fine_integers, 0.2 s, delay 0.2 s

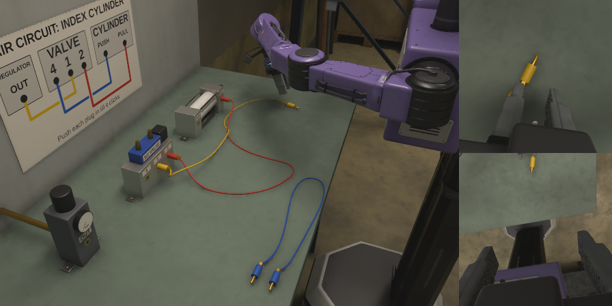R 336 -127 1230, 0 0 -100, 0 -100 0, 94. L 459 -127 934, -38 0 -92, 1 100 0, 28. Base. Camera 173 1064 1529, 31 -75 -58, -92 -38 0
33561,-12658,122991,-31407,-38,-31,9400,45948,-12708,93381,-139,-27513,-4,2760,0,0,0

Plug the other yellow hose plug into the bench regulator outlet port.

33597,-12562,122984,-31408,-40,-27,9400,45671,-13687,93269,-1052,-27512,-172,2760,-8,0,4
